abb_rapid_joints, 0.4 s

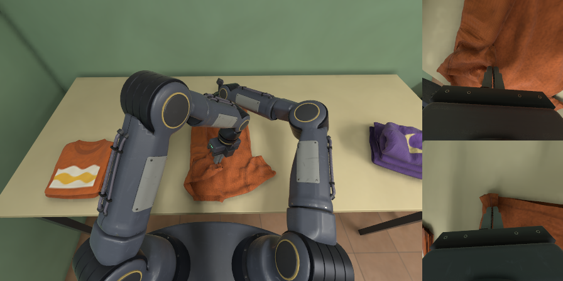R joints 7 76 42 58 -47 37 22, 692 42 26, 34 53 -78, 22 -85 -48, 3. L joints -40 58 -7 87 -19 62 77, 414 -26 31, -12 23 -97, 46 -85 -26, 3. Torso joints 477. Base. Head 0 54. Camera 47 -1 680, 58 0 -81, 0 -100 0
T_ROB_R: MoveAbsJ [7.2,75.8,41.9,58.3,-47.1,36.5,21.9], vmax, fine, tool0;
T_ROB_R: g_MoveTo 2.5;
T_ROB_L: MoveAbsJ [-39.8,58.0,-6.8,87.4,-18.7,62.0,77.2], vmax, fine, tool0;
T_ROB_L: g_MoveTo 3.0;
Set_torso [476.5];
Set_base [0.0,0.0,0.0];
Set_head [-0.1,54.4];

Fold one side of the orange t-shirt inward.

T_ROB_R: MoveAbsJ [7.3,75.5,41.4,59.1,-47.4,35.5,22.6], vmax, fine, tool0;
T_ROB_R: g_MoveTo 0.0;
T_ROB_L: MoveAbsJ [-39.3,59.6,-8.5,84.7,-13.6,62.9,85.7], vmax, fine, tool0;
T_ROB_L: g_MoveTo 0.0;
Set_head [-0.1,54.3];
